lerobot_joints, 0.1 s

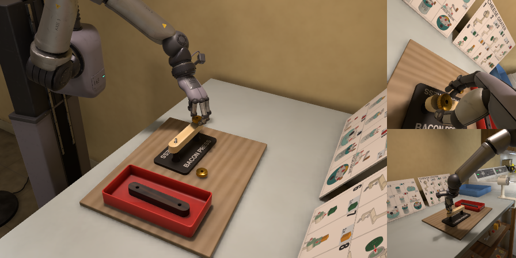R joints 161 2 14 112 -59 -42 96, 502 -149 94, 0 0 -100, 74 -67 0, 34, tips 13 16 104, 20 62 105, 6 63 105, -9 35 52. Torso joints 667. Base. Camera 682 -906 559, -21 81 -54, 97 26 3
{"j1.pos": 160.8, "j2.pos": 2.4, "j3.pos": 13.8, "j4.pos": 111.6, "j5.pos": -59.3, "j6.pos": -42.3, "j7.pos": 96.1, "grip.pos": 42, "thumb_x.pos": 12.7, "thumb_y.pos": 16.2, "thumb_z.pos": 104.2, "index_x.pos": 20.2, "index_y.pos": 62.3, "index_z.pos": 105.3, "middle_x.pos": 5.6, "middle_y.pos": 63.3, "middle_z.pos": 105.0, "ring_x.pos": -8.5, "ring_y.pos": 34.8, "ring_z.pos": 52.4, "t1.pos": 666.6, "forward.pos": 0.0, "left.pos": 0.0, "turn_left.pos": 0.0}

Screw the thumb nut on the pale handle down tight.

{"j1.pos": 163.2, "j2.pos": 20.1, "j3.pos": 13.6, "j4.pos": 117.8, "j5.pos": -72.3, "j6.pos": -27.5, "j7.pos": 66.4, "grip.pos": 43, "thumb_x.pos": 12.8, "thumb_y.pos": 16.4, "thumb_z.pos": 104.2, "index_x.pos": 20.2, "index_y.pos": 61.9, "index_z.pos": 105.3, "middle_x.pos": 5.7, "middle_y.pos": 63.4, "middle_z.pos": 104.9, "ring_x.pos": -8.6, "ring_y.pos": 34.2, "ring_z.pos": 55.1, "t1.pos": 666.6, "forward.pos": 0.0, "left.pos": 0.1, "turn_left.pos": 0.0}
